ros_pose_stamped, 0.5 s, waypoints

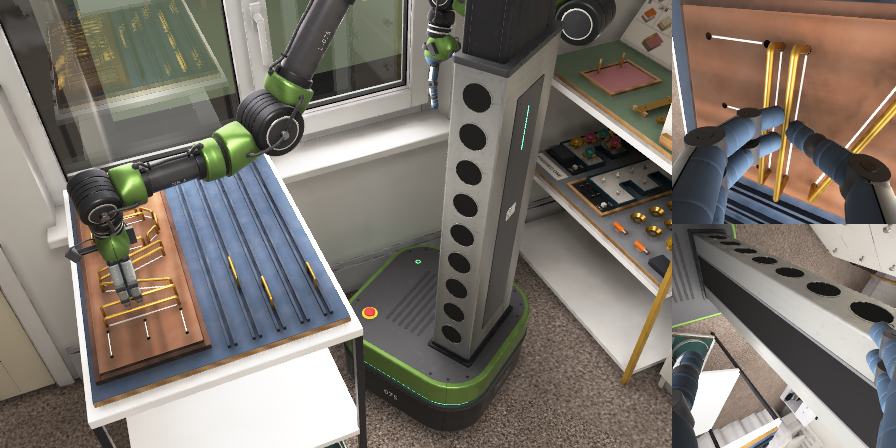R 66 -144 911, -65 27 -71, -76 -20 62, 126, tips 0 -75 146, 12 74 147, -12 74 147. L 247 768 852, -30 17 -94, 82 -45 -35, 1, tips 0 10 145, 12 -8 147, -12 -8 146. Base. Camera -614 1145 1754, 49 -56 -67, -78 -62 -5
right_pose: {position: {x: 0.0659, y: -0.1442, z: 0.9105}, orientation: {x: 0.686, y: -0.621, z: -0.357, w: 0.126}}
right_gripper: {position: 0.1261}
right_thumb: {thumb_x: 0.0000, thumb_y: -0.0749, thumb_z: 0.1456}
right_index: {index_x: 0.0115, index_y: 0.0736, index_z: 0.1467}
right_middle: {middle_x: -0.0115, middle_y: 0.0736, middle_z: 0.1467}
left_pose: {position: {x: 0.2467, y: 0.7675, z: 0.8523}, orientation: {x: -0.848, y: -0.500, z: 0.086, w: 0.153}}
left_gripper: {position: 0.0008}
left_thumb: {thumb_x: 0.0000, thumb_y: 0.0099, thumb_z: 0.1450}
left_index: {index_x: 0.0115, index_y: -0.0078, index_z: 0.1467}
left_middle: {middle_x: -0.0115, middle_y: -0.0082, middle_z: 0.1465}
base: {forward: 0.0000, left: 0.0000, turn_left: 0.000}

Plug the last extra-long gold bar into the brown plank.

right_pose: {position: {x: 0.0656, y: -0.1448, z: 0.9105}, orientation: {x: 0.686, y: -0.621, z: -0.358, w: 0.125}}
left_pose: {position: {x: 0.2463, y: 0.7676, z: 0.8505}, orientation: {x: -0.848, y: -0.500, z: 0.086, w: 0.153}}
left_gripper: {position: 0.0000}
left_thumb: {thumb_x: 0.0000, thumb_y: 0.0109, thumb_z: 0.1450}
left_index: {index_x: 0.0115, index_y: -0.0088, index_z: 0.1467}
left_middle: {middle_x: -0.0115, middle_y: -0.0093, middle_z: 0.1465}
base: {forward: -0.0001, left: -0.0001, turn_left: 0.000}
